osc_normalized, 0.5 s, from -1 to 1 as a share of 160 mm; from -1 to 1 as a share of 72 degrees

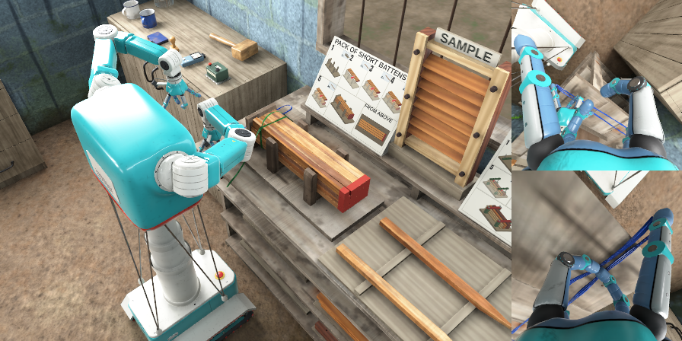R 360 132 798, 1 1 -100, 5 100 1, 0, tips 0 -4 110, 89 0 115, 0 7 110, -94 0 111. L 323 295 952, 1 0 -100, 3 100 0, 18, tips 0 16 111, 93 0 112, 0 -16 111, -90 0 114. Base. Camera -325 -1128 2093, 40 58 -71, 78 -62 -6

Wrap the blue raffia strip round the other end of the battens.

[0.002, -0.001, 0.062, 0.000, 0.000, 0.000, 0.99, 0.000, 0.000, 0.000, 0.000, 0.000, 0.000, 0.000, 0.000, 0.000, 0.006, 0.000, 0.005, 0.000, 0.000, 0.000, 0.000, 0.000, 0.000, 0.71, 0.000, 0.000, 0.000, 0.000, 0.000, 0.000, 0.000, 0.000, 0.000, 0.000, 0.000, 0.000, 0.000, 0.000, 0.000]
